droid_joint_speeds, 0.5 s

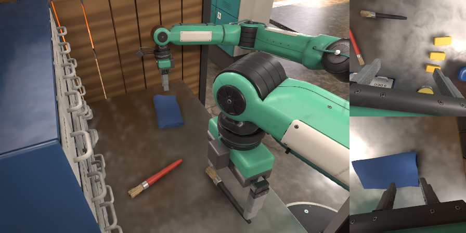R joints 35 80 -26 76 92 -96 4, 504 -679 74, 4 22 -98, -21 -95 -22, 50. L joints 110 10 -90 75 -72 98 -114, 611 -28 283, 0 0 -100, 0 100 0, 110. Torso joints 617. Camera 796 188 673, -27 -71 -65, -92 38 -3

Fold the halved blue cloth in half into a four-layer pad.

[0.02, -0.21, -0.05, -0.22, -0.17, 0.09, -0.12, 0.55, 0.00, 0.00, 0.00, 0.00, 0.00, 0.00, 0.00, 0.00, 0.000]
